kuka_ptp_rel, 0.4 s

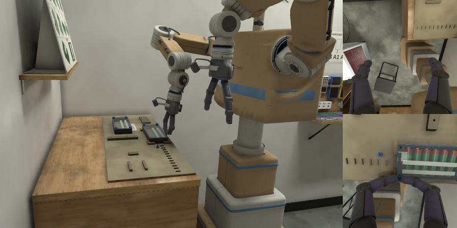R joints 102 6 -115 117 -67 -10 -71, 329 -110 48, 17 0 -98, 0 -100 0, 6, tips 0 -12 130, 0 10 131. L joints 140 40 -112 135 -71 33 -86, 280 255 232, 0 0 -100, 0 -100 0, 126, tips 0 75 146, 0 -74 147. Torso joints 501. Base. Camera 608 942 413, -26 -93 -25, -96 26 4

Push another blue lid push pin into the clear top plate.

R: PTP_REL {A1 -0.98, A2 -0.08, A3 -0.63, A4 -0.67, A5 0.40, A6 -0.92, A7 -0.60}
R: GRIP(0.0)
